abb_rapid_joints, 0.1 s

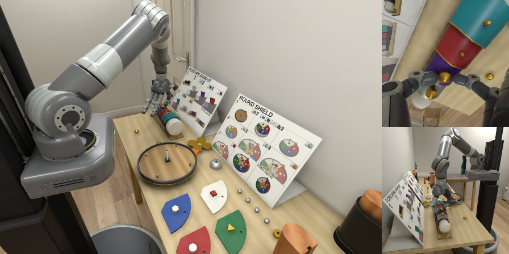R joints -33 58 38 81 -56 66 -158, 407 534 108, -3 -2 -100, -76 -65 4, 27, tips 0 -26 158, 30 123 159, 0 24 160, -30 124 157. Torso joints 780. Base. Camera 240 -549 657, 25 81 -53, 96 -30 0
MoveAbsJ [-32.8,58.1,38.3,80.6,-56.4,66.4,-158.2], vmax, fine, tool0;
g_MoveTo 26.6;
Set_thumb [0.0,-26.0,157.8];
Set_index [30.3,123.0,158.6];
Set_middle [0.0,23.9,160.0];
Set_ring [-30.3,124.5,157.3];
Set_torso [780.5];
Set_base [0.0,0.0,0.0];

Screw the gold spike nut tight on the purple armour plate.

MoveAbsJ [-32.8,58.1,38.3,80.7,-56.4,66.4,-158.2], vmax, fine, tool0;
g_MoveTo 25.1;
Set_thumb [0.0,-24.0,157.8];
Set_index [30.3,125.6,155.9];
Set_middle [0.0,22.0,160.0];
Set_ring [-30.3,124.5,157.4];
Set_base [-0.2,0.0,0.0];
